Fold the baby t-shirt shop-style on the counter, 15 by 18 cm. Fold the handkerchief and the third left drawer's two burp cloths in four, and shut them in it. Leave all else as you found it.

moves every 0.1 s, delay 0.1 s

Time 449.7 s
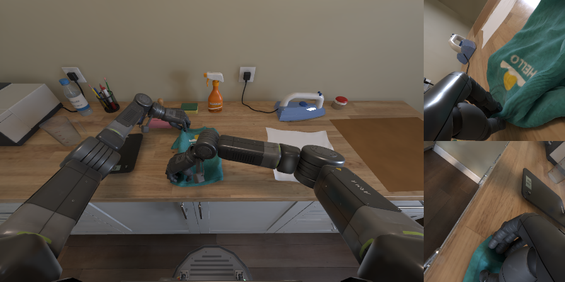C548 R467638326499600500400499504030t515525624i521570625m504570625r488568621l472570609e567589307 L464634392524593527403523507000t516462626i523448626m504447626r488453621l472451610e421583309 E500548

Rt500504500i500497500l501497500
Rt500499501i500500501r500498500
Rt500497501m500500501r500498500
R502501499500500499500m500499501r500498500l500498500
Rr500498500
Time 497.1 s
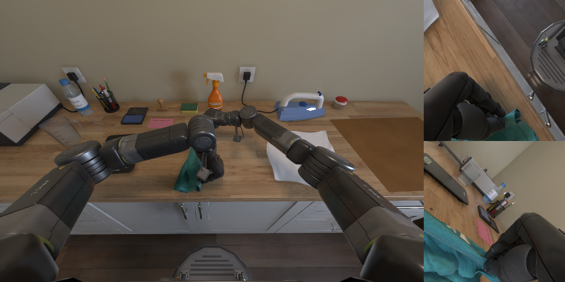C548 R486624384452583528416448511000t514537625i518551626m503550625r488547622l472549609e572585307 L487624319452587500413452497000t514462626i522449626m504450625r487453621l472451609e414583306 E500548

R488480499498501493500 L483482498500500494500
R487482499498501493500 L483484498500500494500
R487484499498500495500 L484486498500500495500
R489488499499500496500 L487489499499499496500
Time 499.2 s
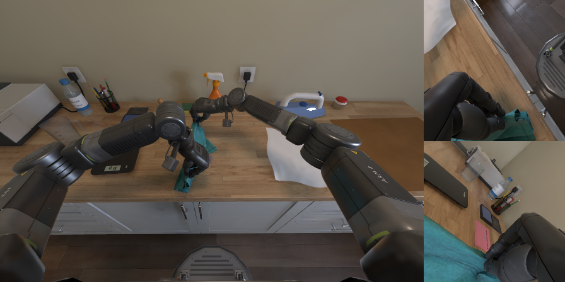C548 R481614385461589525411457514000t514537625i518551626m503550625r488547622l472549609e570576312 L480616319461592500408461497000t514462626i522449626m504449625r487453621l472451609e405580303 E500548

R520504498502499506500 L517505498500500506500
R520504498502499506500 L519506498500500506500
R520507499501499506500 L519508498500500506500
R518508499502499505500 L518510499500500506500
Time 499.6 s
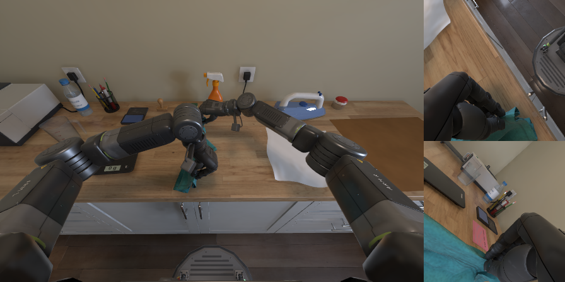C548 R487616384454585526414450512000t514537625i518551626m503550625r488547622l472549609e575582308 L486618318453588500412453497000t514462626i522449626m504450625r487453621l472451609e415580308 E500548

R517510499502499505500 L517511499501500505500
R516511499502499505500e505511493 L517512499501500505500
R516512499501500505500e504511493 L517512499500500504500
R517512499501500504500 L517511498500500504500
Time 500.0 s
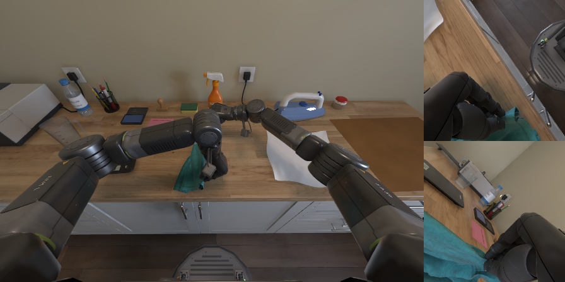C548 R494620384448581528418444509000t514537625i518551626m503550625r488547622l472549609e577587305 L493623319446584500416446497000t514462626i522449626m504450625r487453621l472451609e424581310 E500548

R516511499501499503500 L517511498
R515511499 L517511498
R515511499500500501500 L516510499500500501500
R515511499500500501500 L516510499
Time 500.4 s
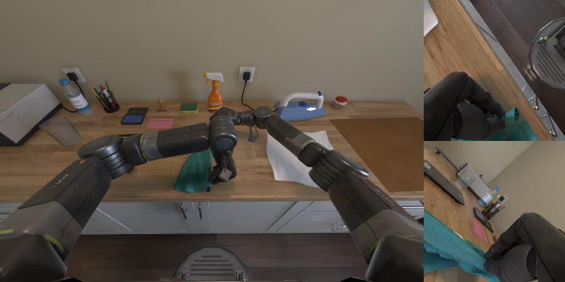C548 R500625384445578528420441508000t514537625i518551626m503550625r488547622l472549609e578591302 L499628318444583500417444497000t514462626i522449626m504450625r487453621l472451609e432583311 E500548

R516511499 L517509499
R516510499 L518508498
R516509499 L518507499
R516508499 L518507499
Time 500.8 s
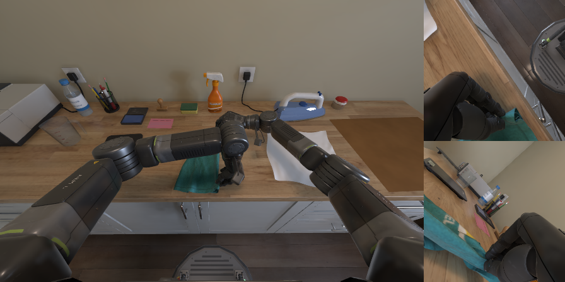C548 R507630384444578528421440508000t514537625i518551626m503550625r488547622l472549609e579593301 L507631318443582500418443497000t514462626i522449626m504450625r487453621l472451609e439585310 E500548

R517507499 L518506499
R518507500 L519505499
R517506500 L517504499
R514505500 L516504499e516493502
